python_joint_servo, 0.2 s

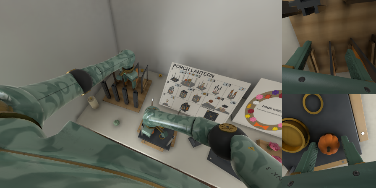R joints 54 -12 -116 52 82 -67 17, 330 73 37, 3 -2 -100, -99 12 -3, 48. L joints 49 23 -46 46 74 -93 20, 537 304 132, 0 0 -100, 34 94 0, 68. Torso joints 489. Base. Head 24 55. Camera 92 29 755, 52 23 -82, 40 -92 0
right.servo_j([0.934, -0.212, -2.024, 0.914, 1.430, -1.175, 0.304])
right.gripper.move(0.048)
left.servo_j([0.847, 0.400, -0.804, 0.808, 1.299, -1.621, 0.350])
left.gripper.move(0.068)
torso.move(0.489)
base.move(0.000, 0.000, 0.000)
head.move(0.413, 0.964)

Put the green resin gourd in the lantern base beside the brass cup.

right.servo_j([0.995, -0.173, -2.011, 1.045, 1.448, -1.237, 0.386])
left.servo_j([0.812, 0.501, -0.776, 1.078, 1.403, -1.818, 0.527])
left.gripper.move(0.069)
head.move(0.413, 0.962)
